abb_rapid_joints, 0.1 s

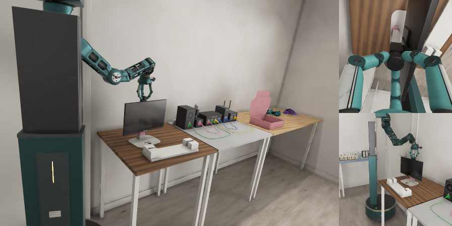R joints 64 44 71 37 -97 121, 379 -454 1103, 0 0 -100, -99 -10 0, 29, tips 0 -22 152, 20 11 152, -20 11 152. Torso joints 841. Base. Camera -1034 -208 1408, 92 -29 -27, -27 -96 11
MoveAbsJ [63.6,44.0,71.2,37.4,-96.8,121.4], vmax, fine, tool0;
g_MoveTo 28.7;
Set_thumb [0.0,-22.5,151.7];
Set_index [19.8,11.4,151.9];
Set_middle [-19.6,11.3,151.5];
Set_torso [840.8];
Set_base [0.0,0.0,0.0];

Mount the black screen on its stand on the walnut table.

MoveAbsJ [61.3,39.2,81.0,24.3,-87.5,146.3], vmax, fine, tool0;
g_MoveTo 13.5;
Set_thumb [0.0,-17.8,149.8];
Set_index [13.8,7.9,148.9];
Set_middle [-13.6,7.8,148.5];
